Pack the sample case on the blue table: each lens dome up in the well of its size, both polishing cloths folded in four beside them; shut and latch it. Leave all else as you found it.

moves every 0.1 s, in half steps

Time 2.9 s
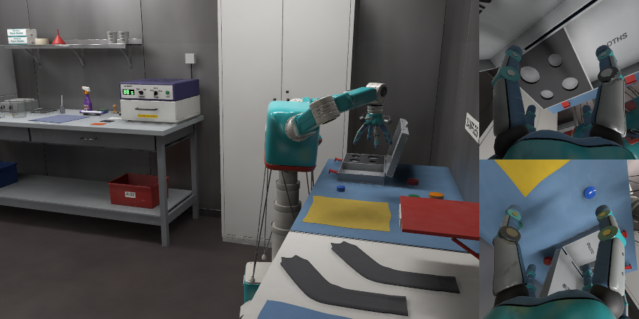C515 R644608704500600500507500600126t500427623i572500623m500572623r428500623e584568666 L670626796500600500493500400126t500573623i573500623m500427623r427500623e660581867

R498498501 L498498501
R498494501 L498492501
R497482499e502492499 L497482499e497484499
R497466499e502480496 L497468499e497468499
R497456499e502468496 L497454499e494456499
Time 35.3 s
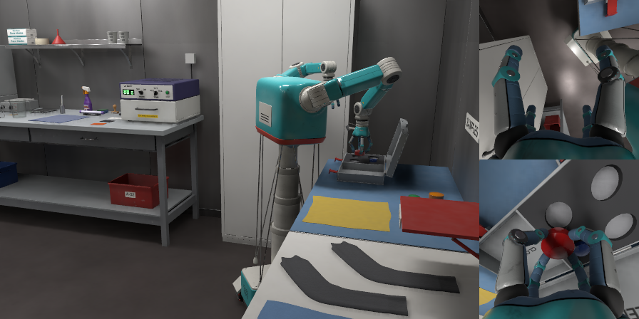C515 R657639798500600500599500486045t500469623i528500622m500528622r469500623e668537746 L628593881500600500526500403126t500573623i573500623m500427623r427500623e594548944

hold
R491506511
R482516524
R478520529t500515494i483501494m501483494r521501492
R480520525i483501494m501483494r521501492
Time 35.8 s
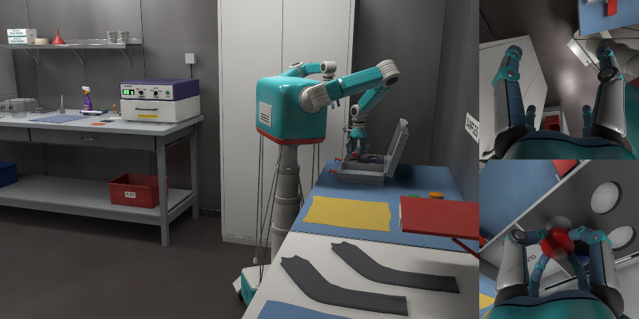C515 R654643803500600500599500485045t500470623i528500622m500528622r469500623e669540752 L628593881500600500526500403126t500573623i573500623m500427623r427500623e594548944

R488518515i483501494m501483494r521501492
R495514503i483501494m501483494r521501492
R497514499i483501494m501483494r521501492e501508509
R500514500i483501494m501483494r521501492e501508509
R500514500i483502494m501483494r521502492e502510506
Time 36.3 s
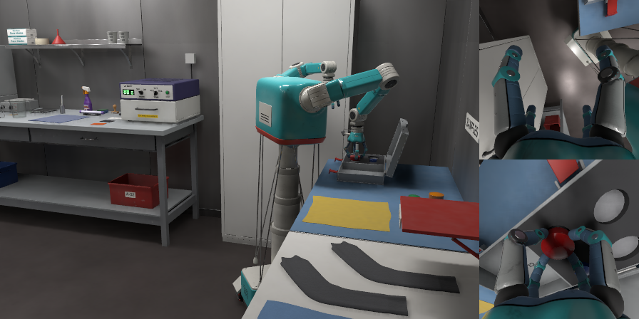C515 R653648804500600500599500485045t500470623i528500622m500528622r469500623e669543756 L628593881500600500526500403126t500573623i573500623m500427623r427500623e594548944

R497512499i483502494m501483494r521502492
R497506499i483502494m501483494r521502492
Ri483502494m501483494r521502492
Ri483502494m502483494r521502492
Ri483502494m502483494r521502492
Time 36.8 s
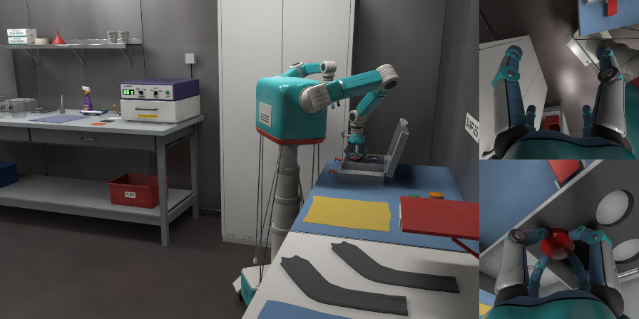C515 R653650804500600500599500485045t500470623i528500622m500528622r469500623e669545757 L628593881500600500526500403126t500573623i573500623m500427623r427500623e594548944

Ri483502494m502483494r521502492
R499496498i483502494m502483494r521502492
R499494498t500511496i487502496m501487496r516502494
Rt500504499i495501499m500495499r506501499
Rt500499500i501500500m500501500r499500500
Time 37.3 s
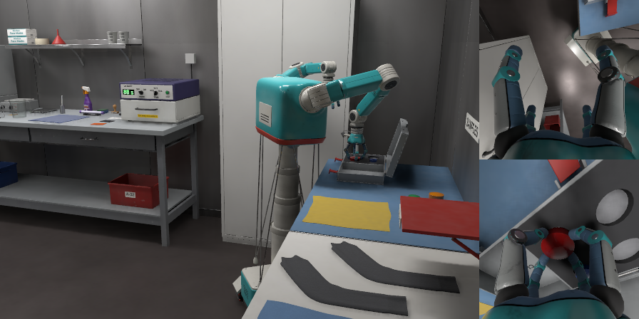C515 R653650804500600500599500485046t500469623i528500623m500528623r469500623e669545756 L628593881500600500526500403126t500573623i573500623m500427623r427500623e594548944

Rt500498500i502500500m500502500r498500500
Rt500497500i503500500m500503500r497500500
Rt500496500i504500500m500504500r496500500
Rt500493500i508500500m500508500r494500500
Rt500495500i508500500
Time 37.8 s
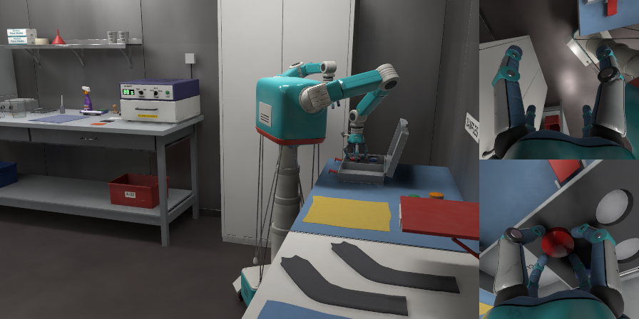C515 R653650804500600500599500485059t500462623i534500623m500535623r463500623e669544756 L628593881500600500526500403126t500573623i573500623m500427623r427500623e594548944

hold
Rm500503500
R498492501
R499460498
R501426490i501500500m500501500
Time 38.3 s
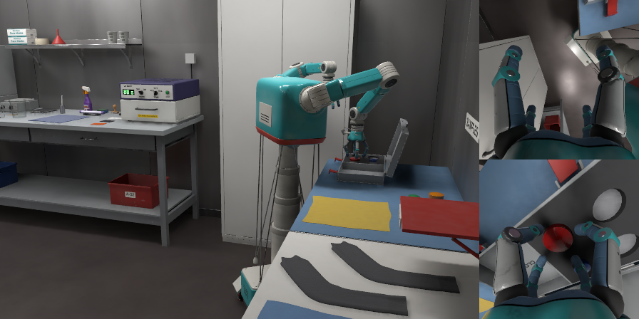C515 R653646804500600500599500485064t500461623i539500623m500539623r461500623e669542755 L628593881500600500526500403126t500573623i573500623m500427623r427500623e594548944

R506414465
R510420438500504500500
R515428421500506500500e474446402
R517434412500506500500e466452393
R518436411500506500500e457462387
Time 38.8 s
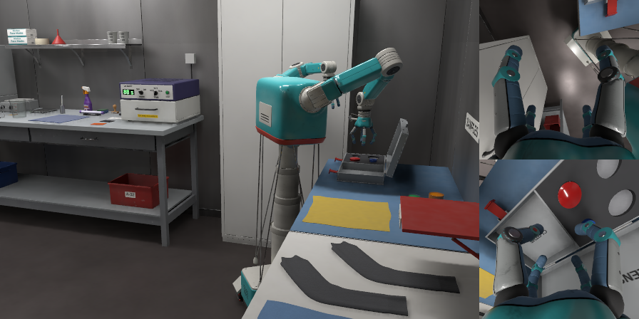C515 R657624785500600501598500481065t500461623i539500623m500539623r461500623e663527732 L628593881500600500526500403126t500573623i573500623m500427623r427500623e594548944

R517436410498506501500e449472385
R517436410498506501500e441482385
R518434411500506500500e433490391
R518434411500506500500
R517436410497506499500
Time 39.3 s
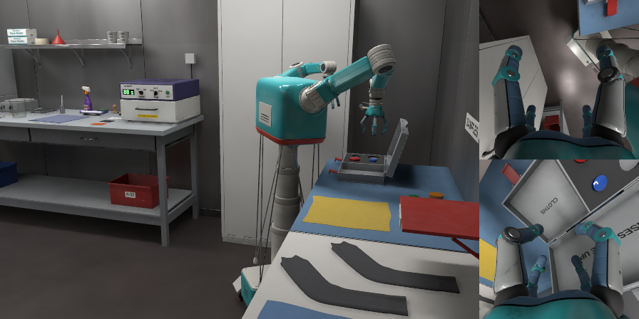C515 R662607761500600501597500476065t500461623i539500623m500539623r461500623e645523700 L628593881500600500526500403126t500573623i573500623m500427623r427500623e594548944

R518436411497506499500
R518436411500506500500
R518436411500506500500
R517436410497506499500
R516440408497506499500
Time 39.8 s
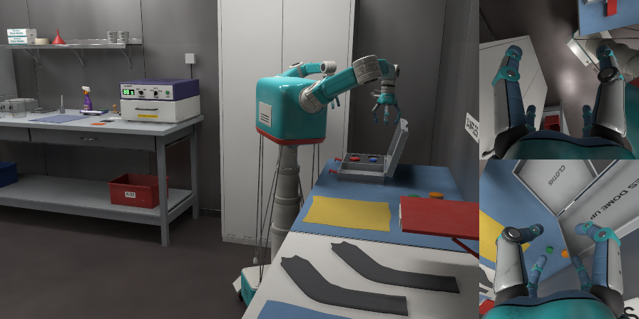C515 R668590736500600500596500471065t500461623i539500623m500539623r461500623e626532679 L628593881500600500526500403126t500573623i573500623m500427623r427500623e594548944

R515450406500506500500
R511478400500508500500
R506508396497508499500
R500538402497506499500
R499556412500506500500
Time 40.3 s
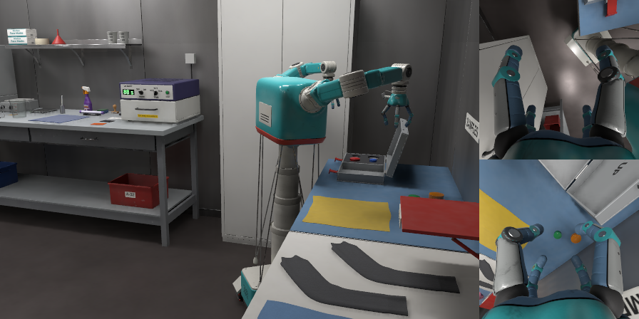C515 R670591709500600501594500465065t500461623i539500623m500539623r461500623e611544670 L628593881500600500526500403126t500573623i573500623m500427623r427500623e594548944

R502570420500506500500
R510580429499506498500
R518586440499506498500
R523590447500508500500
R525594450500506500500
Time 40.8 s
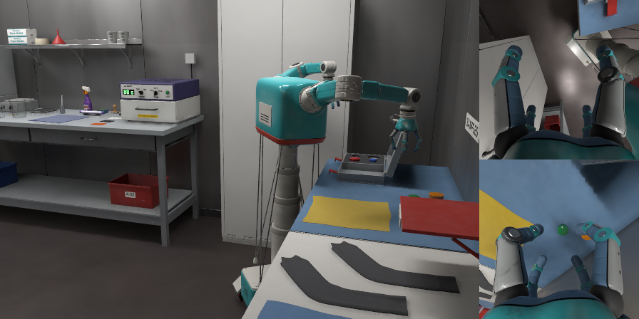C515 R674615692500600501591501459065t500461623i539500623m500539623r461500623e606548668 L628593881500600500526500403126t500573623i573500623m500427623r427500623e594548944

R523592451499506498500e537478512
R523592451499506498500
R522592454500506500500
R521592460500506500500
R515586471e555516514
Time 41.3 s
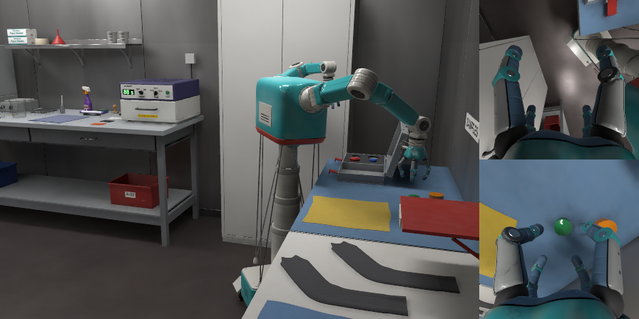C515 R680641679499600500589501454065t500461623i539500623m500539623r461500623e620545672 L628593881500600500526500403126t500573623i573500623m500427623r427500623e594548944

R506556484
R500524493
R499502498
hold
R497498499
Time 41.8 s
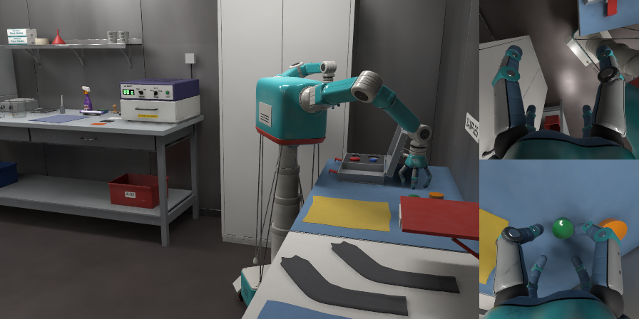C515 R681646678500600500589500454065t500461623i539500623m500539623r461500623e625547673 L628593881500600500526500403126t500573623i573500623m500427623r427500623e594548944

hold
R500504500
R504530502
R508556502
R508558502
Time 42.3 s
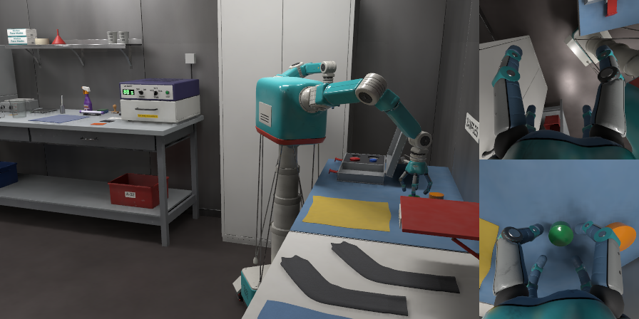C515 R682653678500600500589500454065t500461623i539500623m500539623r461500623e630550675 L628593881500600500526500403126t500573623i573500623m500427623r427500623e594548944

R501544502
R497522499
hold
hold
Rt500504500i496500500m500496500r504500500
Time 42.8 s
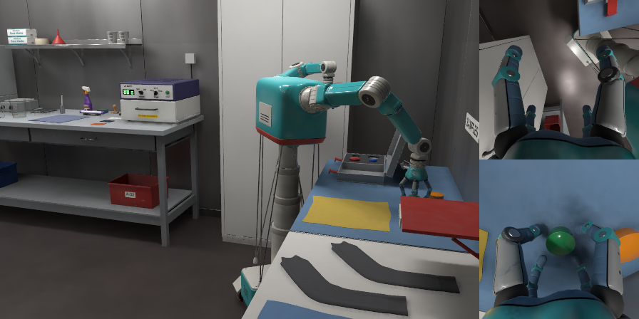C515 R682659678500600500589500454065t500461623i539500623m500539623r461500623e633553676 L628593881500600500526500403126t500573623i573500623m500427623r427500623e594548944

Rt500512500i488500500m500488500r512500500
Rr512500500
R498498501t500512500i488500500m500489500r512500500
Rt500502500i497500500m500498500r503500499
Rt500505498i492500497m500493497r508500497
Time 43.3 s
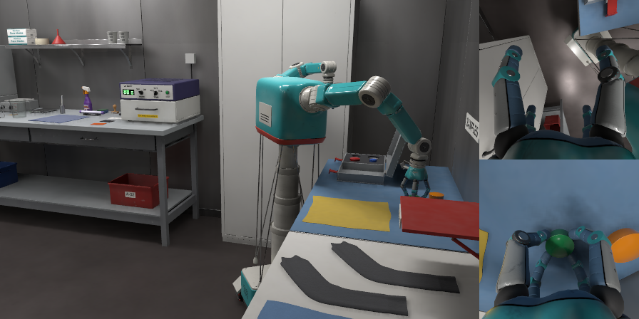C515 R682659679500600500589500454042t500473623i528500623m500528623r473500623e633552676 L628593881500600500526500403126t500573623i573500623m500427623r427500623e594548944

Rt500509496i485500494m500485494r514500494
Rt500512495i482500493m500482493r517500493
Rm500484494
hold
hold
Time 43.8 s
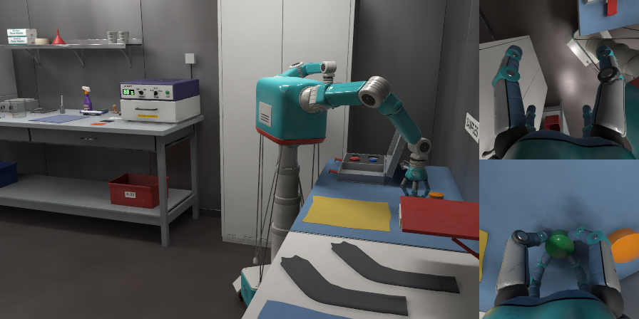C515 R682659678500600500589500454038t500474622i527500622m500526622r475500622e633553676 L628593881500600500526500403126t500573623i573500623m500427623r427500623e594548944

R500460500
R500422500
R496406505
R493408512500502500500
R489408527
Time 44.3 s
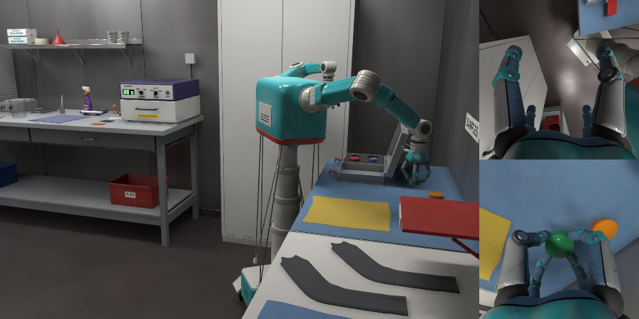C515 R681639680500600500588500453038t500474622i527500622m500526622r475500622e623546673 L628593881500600500526500403126t500573623i573500623m500427623r427500623e594548944

R485406543
R482406553500502500500
R481408555
R481410555500502500500
R481408555
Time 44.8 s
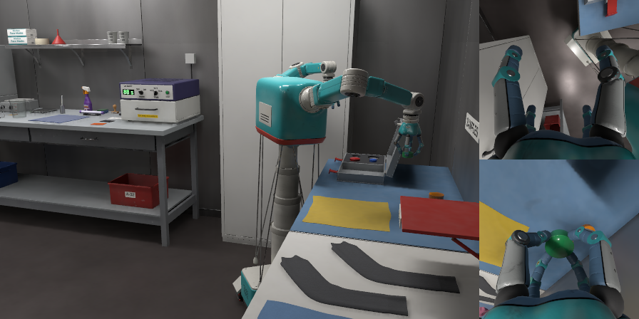C515 R677614695501600500588499452038t500474622i527500622m500526622r475500622e612543670 L628593881500600500526500403126t500573623i573500623m500427623r427500623e594548944

R480410556501502502500
R480410556501502502500
R481410555
R481412558500502500500
R480420568500504500500
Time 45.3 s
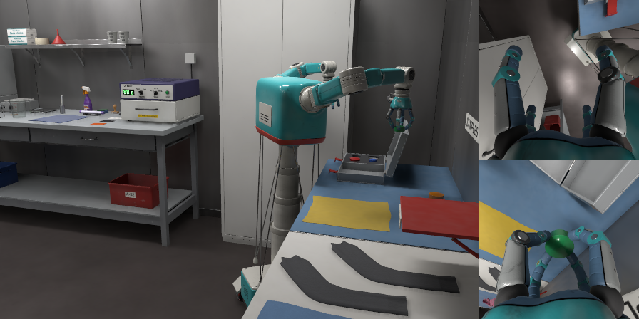C515 R672593709501600500587499450038t500474622i527500622m500526622r475500622e611541670 L628593881500600500526500403126t500573623i573500623m500427623r427500623e594548944

R481434577
R486466588501502502500
R490498598501502502500
R492522601501502502500
R492532601500502500500e569480539
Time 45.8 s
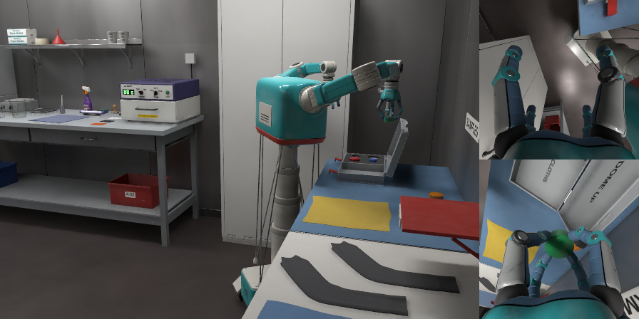C515 R669588736500600500586500448038t500474622i527500622m500526622r475500622e625538676 L628593881500600500526500403126t500573623i573500623m500427623r427500623e594548944

R492536601500504500500e572478548
R493534598
R493534598
R493534598502502499500
R493536598
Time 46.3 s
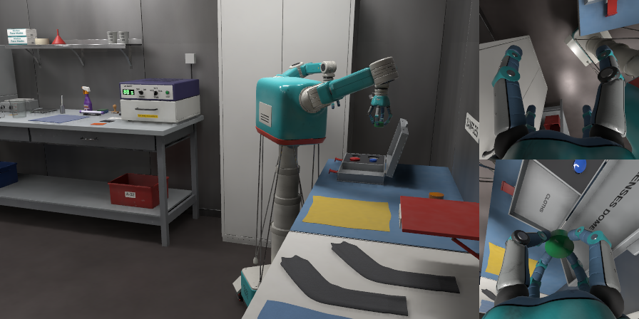C515 R667598764500600500584500446038t500474622i527500622m500526622r475500622e646534693 L628593881500600500526500403126t500573623i573500623m500427623r427500623e594548944

R493540595502502499500e568496585
R491546592501504502500e563504588
R491552588
R491560585502502499500
R491564580
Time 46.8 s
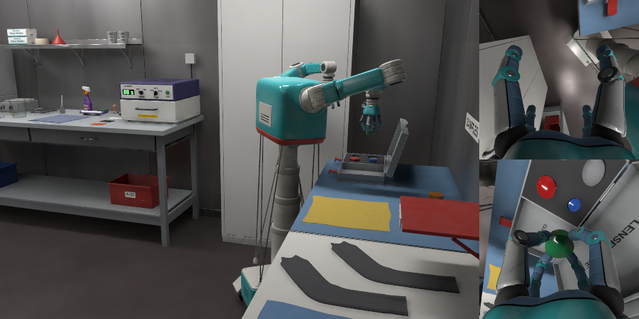C515 R665613789500600500583500444038t500474622i527500622m500526622r475500622e663537717 L628593881500600500526500403126t500573623i573500623m500427623r427500623e594548944

R488566577500502500500
R488568577500502500500
R491568578502502499500e524542592
R491566578502502499500e518544589
R489564574e511548586
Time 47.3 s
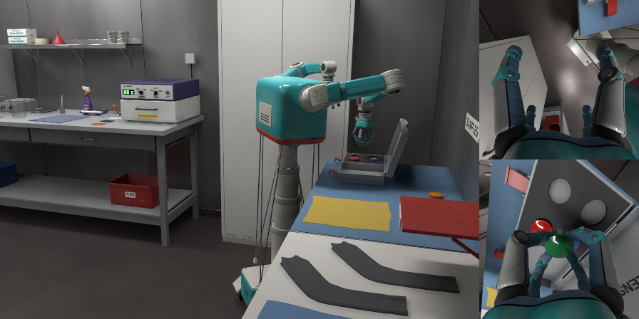C515 R663632810500600500582500443038t500474622i527500622m500526622r475500622e671549743 L628593881500600500526500403126t500573623i573500623m500427623r427500623e594548944

R489558567502502499500e505548576
R493538543e500532548
R497514517e499512520
R498498504500500500500
Ri484499493r515499494
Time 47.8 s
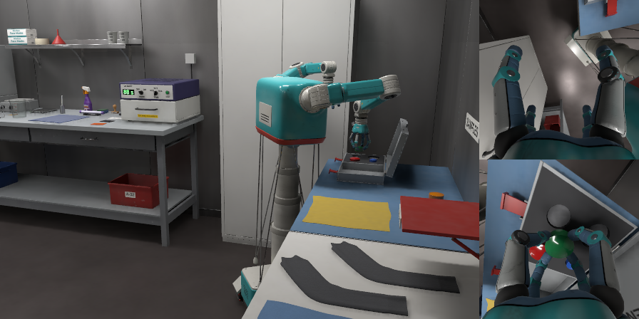C515 R661640818500600500582500442038t500474622i527500622m500526622r475500622e672555754 L628593881500600500526500403126t500573623i573500623m500427623r427500623e594548944

hold
hold
R496508512i484499494r515499494
R493516526i484499494r515499494
R491520530i484499494r515499494
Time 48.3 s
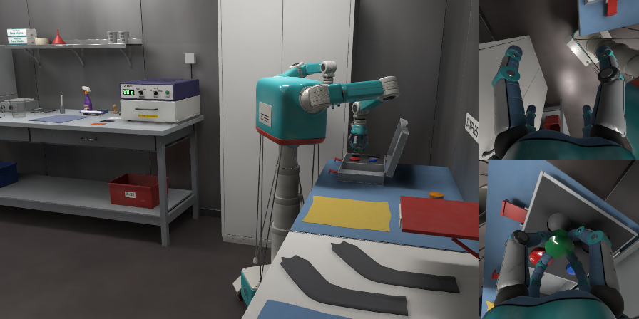C515 R661642822500600500582500442038t500474622i527500622m500526622r475500622e671557757 L628593881500600500526500403126t500573623i573500623m500427623r427500623e594548944

R491520530i484499494r515499494
R495518518i484499494r515499494
R496514505i484499493m499485494r515499494
R497514499i484499493m499485494r515499494
R497514499i484499493m499485494r515499494
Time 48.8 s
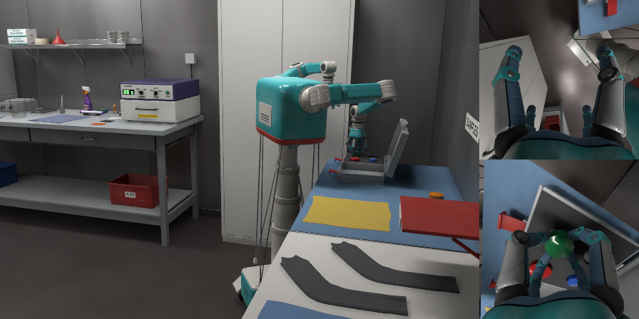C515 R660647825500600500582500442038t500474622i526500622m500526622r475500622e671561762 L628593881500600500526500403126t500573623i573500623m500427623r427500623e594548944

R500514500i484499494r515499494
R499512498i484499494m499485495r515499494
R499506498i484499494m499485495r515498494
Ri484498494m499485495r515498494
Rt500511495i484498494m499485494r515498494
Ri484498493m499485494r515498494
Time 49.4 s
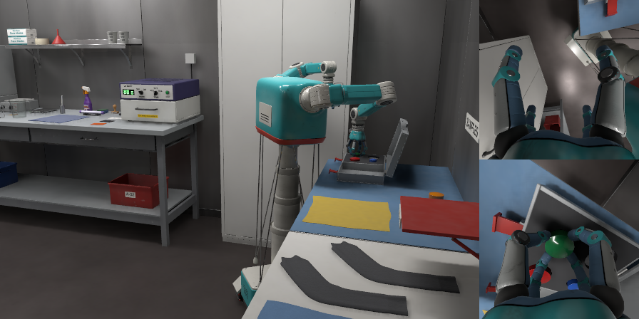C515 R660650825500600500582500442038t500474622i527500622m500526622r475500622e671563762 L628593881500600500526500403126t500573623i573500623m500427623r427500623e594548944

Ri484498494m499485494r515498494
R497496499i484498494m499485494r515498494
R497494499t500508497i488499496m499488496r511499496
Rt500503499i496500499m500496499r504500499
Rt500499500i501500500m500501500r499500500
Rt500498500i502500500m500502500r498500500
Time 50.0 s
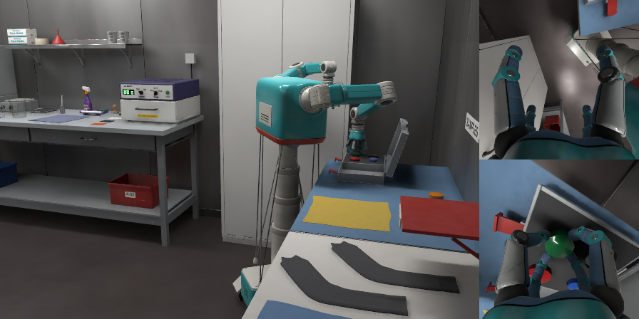C515 R660650825500600500582500442040t500473622i528500622m500527622r474500622e671563762 L628593881500600500526500403126t500573623i573500623m500427623r427500623e594548944

Rt500497500i503500500m500503500r497500500
Rt500496500i504500500m500504500r496500500
Rt500494500i506500500m500506500r493500500
Rt500494501
Rm500504501r495500501
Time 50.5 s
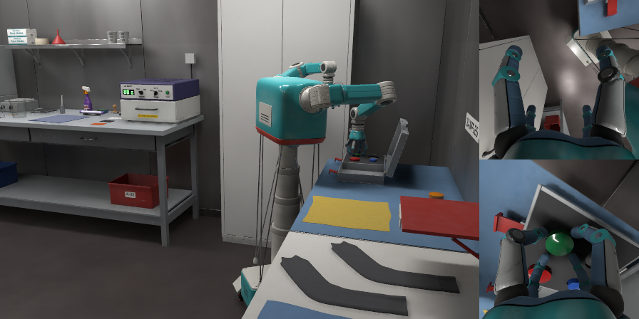C515 R660650825500600500582500442053t500467622i534500623m500533623r468500622e671563762 L628593881500600500526500403126t500573623i573500623m500427623r427500623e594548944

hold
R500492500
R499460498i501500501m500501500r499500500
R500426488t500496500i504500501m500504500r496500500
R501418461t500488500i512500501m500512500r488500500
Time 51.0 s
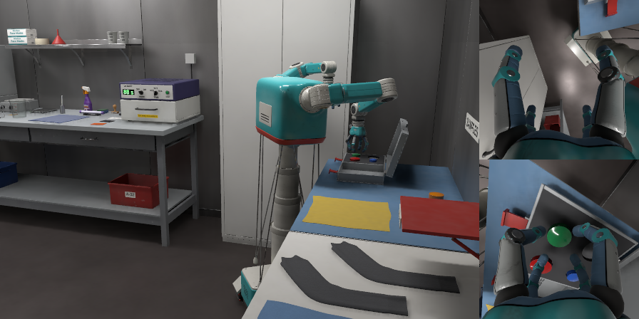C515 R660642824500600500582500442058t500464623i536500623m500536623r464500623e671558760 L628593881500600500526500403126t500573623i573500623m500427623r427500623e594548944

R503428431500502500500t500489500i511500500m500511500r489500500
R504438411
R506442403500502500500
R506446403500502500500e483454398
R505448401
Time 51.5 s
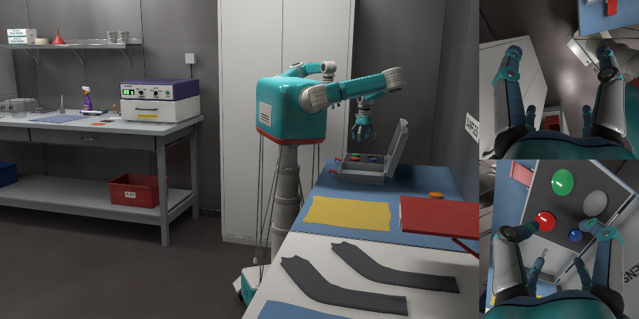C515 R662625801500600501581500441079t500454623i547500623m500546623r454500623e670545734 L628593881500600500526500403126t500573623i573500623m500427623r427500623e594548944

R505446401498502501500
R506446403498504501500
R507446402
R506448403
R506446403500502500500e429478403
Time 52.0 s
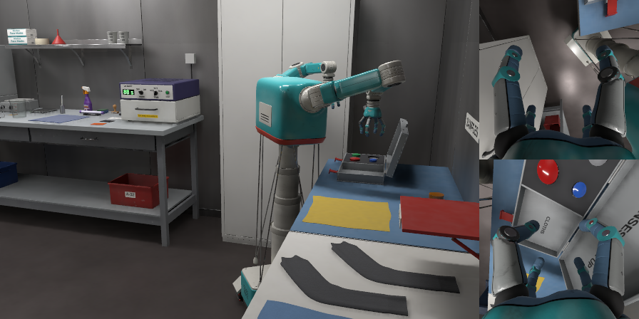C515 R664612777500600501579500439079t500454623i547500623m500546623r454500623e657537705 L628593881500600500526500403126t500573623i573500623m500427623r427500623e594548944

R505446401
R505446401
R507446402497502499500
R507446402497504499500
R506448403
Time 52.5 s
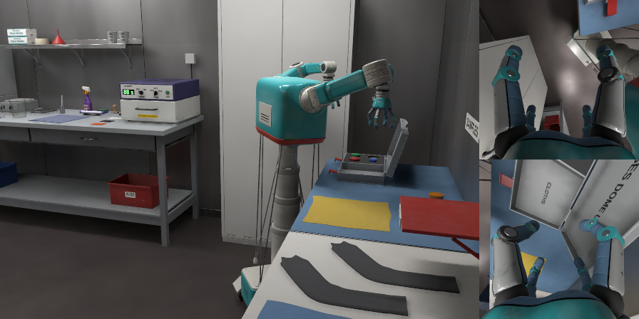C515 R665598750500600500578500438079t500454623i547500623m500546623r454500623e635536682 L628593881500600500526500403126t500573623i573500623m500427623r427500623e594548944

R506446403500502500500
R507448402500502500500
R512460399500502500500
R518478400
R528512408498504501500
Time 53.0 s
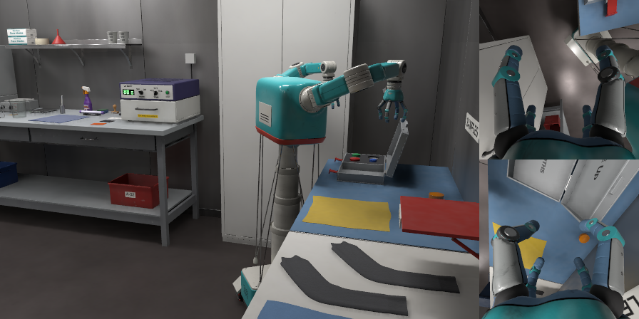C515 R669586720500600501577501436079t500454623i547500623m500546623r454500623e615540672 L628593881500600500526500403126t500573623i573500623m500427623r427500623e594548944

R538544415
R542566425499502498500
R541574432499502498500
R541576435
R541576435499502498500
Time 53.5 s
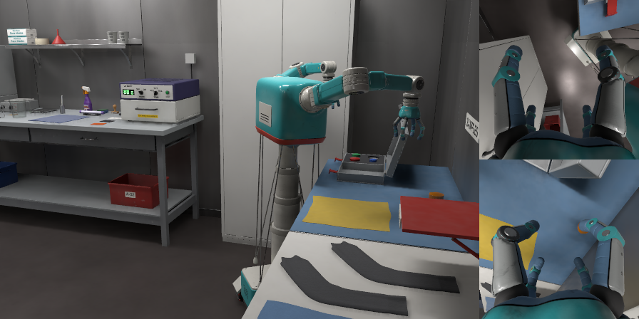C515 R680603699500600500575501434079t500454623i547500623m500546623r454500623e614542671 L628593881500600500526500403126t500573623i573500623m500427623r427500623e594548944

R546578439
R550578445500504500500
R557580460e562508521
R565580472499502498500
R571576484
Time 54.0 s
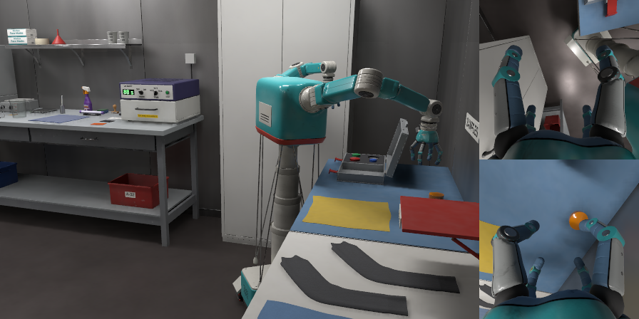C515 R693623687499600500574501433079t500454623i547500623m500546623r454500623e629545676 L628593881500600500526500403126t500573623i573500623m500427623r427500623e594548944

R568580491500502500500
R560580496
R545578499501502497500
R523550499
R509518499
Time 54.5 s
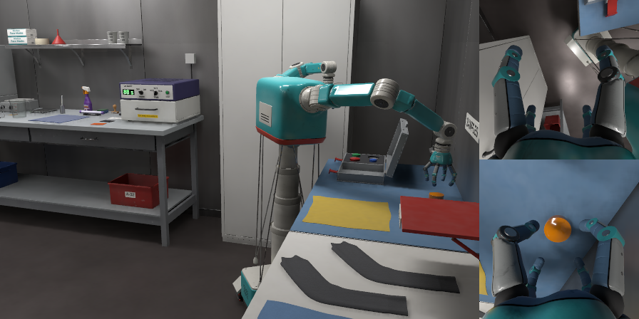C515 R709646685500600501573501432079t500454623i547500623m500546623r454500623e646556685 L628593881500600500526500403126t500573623i573500623m500427623r427500623e594548944

R502500499
hold
hold
R492530496
R487558494
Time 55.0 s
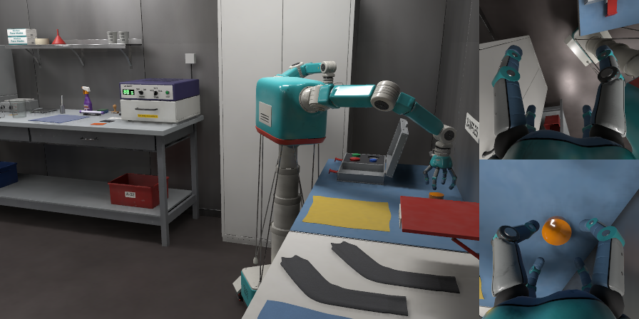C515 R708651685500600500573500432079t500454623i547500623m500546623r454500623e647558686 L628593881500600500526500403126t500573623i573500623m500427623r427500623e594548944

R489560495
R496544498
R497522499
hold
hold
Rt500504500i496500500m500496500r504500500
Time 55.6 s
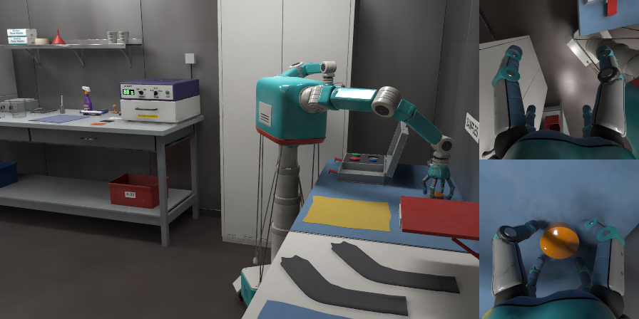C515 R708659684500600500573500432079t500454623i547500623m500546623r454500623e649563687 L628593881500600500526500403126t500573623i573500623m500427623r427500623e594548944

Rt500512500i488500500m500488500r512500500
R500498500t500512500i488500500
Rt500512500i488500500m500488500r512500500
Rt500501499i498500499m500497499r502500499
Rt500505499i492500498m500492498r508500498
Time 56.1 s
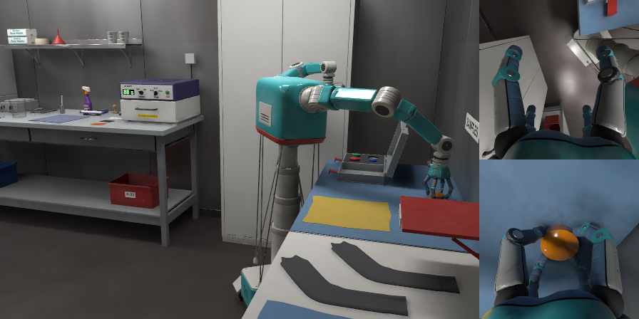C515 R708659684500600500573500432055t500466623i536500623m500535623r466500623e649563687 L628593881500600500526500403126t500573623i573500623m500427623r427500623e594548944

Rt500509496i485500495m500486495r514500495
Rt500512496i482500494m500482494r517500494
Ri483500495m500484495r515500495
hold
Rt500510497
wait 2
R499458498
R497420499
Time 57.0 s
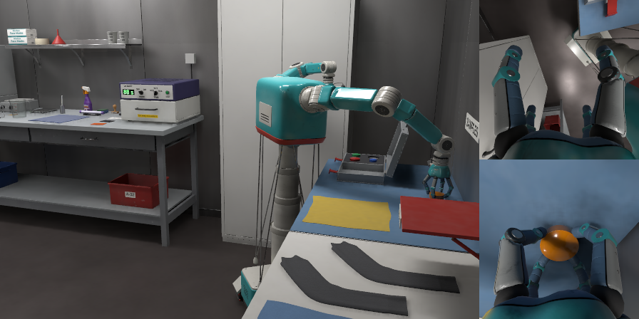C515 R708656684500600500573500432052t500467622i534500622m500533622r468500622e648562686 L628593881500600500526500403126t500573623i573500623m500427623r427500623e594548944

R491404504e473440484
R481404510e466442481
R464406521498502501500
R448410530
R438412536500502500500
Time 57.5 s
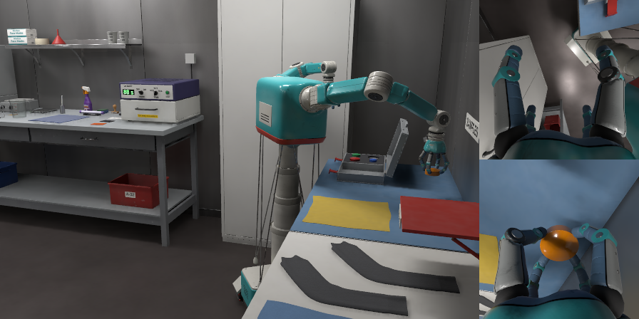C515 R700632688500600500572500431052t500467622i534500622m500533622r468500622e636547679 L628593881500600500526500403126t500573623i573500623m500427623r427500623e594548944

R434416538
R434418538501504502500
R437416539
R437416539501502502500
R434416538501502502500
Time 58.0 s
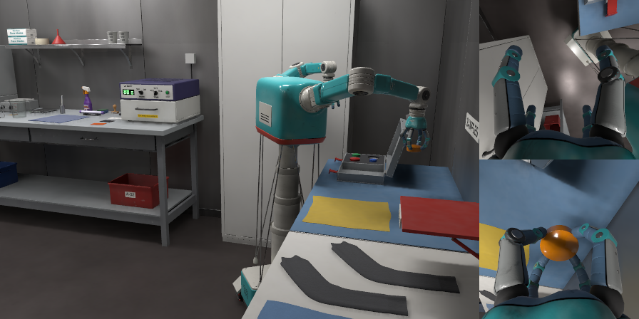C515 R683609699500600500571500429052t500467622i534500622m500533622r468500622e617542672 L628593881500600500526500403126t500573623i573500623m500427623r427500623e594548944

R435418540
R438420543500502500500
R446424557500504500500
R457434574501504502500
R478452591
